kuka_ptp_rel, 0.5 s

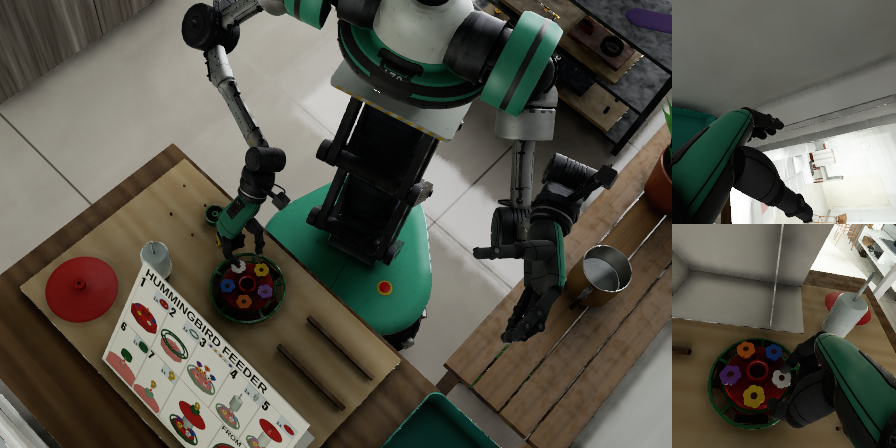R joints 19 44 -50 118 8 -70 101, 436 -122 103, 15 39 -91, 84 -53 -9, 21, tips 15 21 124, 16 72 126, 6 43 74, -9 40 66, -21 39 59. L joints 51 23 12 121 24 -88 110, 529 323 673, 83 -55 10, -55 -78 31, 96, tips 15 12 123, 21 -106 124, 4 -106 125, -13 -107 122, -28 -104 102. Torso joints 376. Base. Camera 1011 224 1628, -43 -13 -89, -47 88 10

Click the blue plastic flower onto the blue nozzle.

R: PTP_REL {A1 -0.77, A2 -0.53, A3 -0.43, A4 -1.53, A5 -1.05, A6 1.16, A7 0.19}
R: GRIP(21.5)
L: PTP_REL {A1 -0.01, A2 0.01, A3 0.05, A4 0.01, A5 0.03, A6 -0.01, A7 -0.02}
